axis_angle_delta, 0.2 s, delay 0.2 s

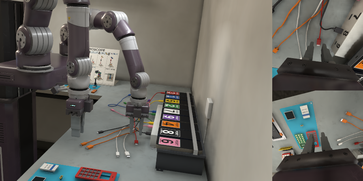R 274 -313 138, 0 0 -100, 1 100 0, 25. L 445 -68 56, 1 -1 -100, 99 11 1, 28. Base. Camera 558 -1113 523, -12 96 -26, 99 14 8

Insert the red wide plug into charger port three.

right position: 0.0 0.0 0.0
left position: 0.5 0.7 -4.0; rotation: 0.02 0.01 1.00 2.7
base: 0.0 0.0 0.0
